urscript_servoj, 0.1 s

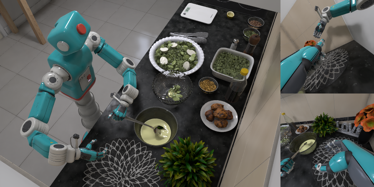R joints 65 73 -37 74 -61 74 -149, 385 -286 1100, 0 87 -50, 97 -13 -23, 41, tips 10 6 82, 14 56 82, 3 56 82, -8 56 81, -18 58 72. L joints 55 11 -56 87 94 -43 -21, 330 -139 996, -22 -65 -72, -36 74 -56, 0, tips 36 -66 51, 15 -31 37, 3 -30 35, -8 -28 32, -20 -28 31. Torso joints 382. Camera 719 -502 1936, -31 49 -82, 88 48 -4
servoj([1.1357, 1.2766, -0.6429, 1.2860, -1.0724, 1.2840, -2.6005]) # right
rq_move(90) # right
set_thumb([0.010, 0.006, 0.082]) # right
set_index([0.014, 0.056, 0.082]) # right
set_middle([0.003, 0.056, 0.082]) # right
set_ring([-0.008, 0.056, 0.081]) # right
set_little([-0.018, 0.058, 0.072]) # right
servoj([0.9573, 0.1952, -0.9809, 1.5145, 1.6425, -0.7509, -0.3662]) # left
rq_move(255) # left
set_thumb([0.036, -0.066, 0.051]) # left
set_index([0.015, -0.031, 0.037]) # left
set_middle([0.003, -0.030, 0.035]) # left
set_ring([-0.008, -0.028, 0.032]) # left
set_little([-0.020, -0.028, 0.031]) # left
set_torso([0.382])

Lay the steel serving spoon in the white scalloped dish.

rq_move(89) # right
set_thumb([0.010, 0.005, 0.082]) # right
set_index([0.014, 0.055, 0.083]) # right
servoj([0.9810, 0.2217, -1.0364, 1.5780, 1.4928, -0.7125, -0.3943]) # left
set_index([0.015, -0.034, 0.036]) # left
set_middle([0.003, -0.033, 0.034]) # left
set_ring([-0.009, -0.031, 0.030]) # left
set_little([-0.020, -0.029, 0.030]) # left
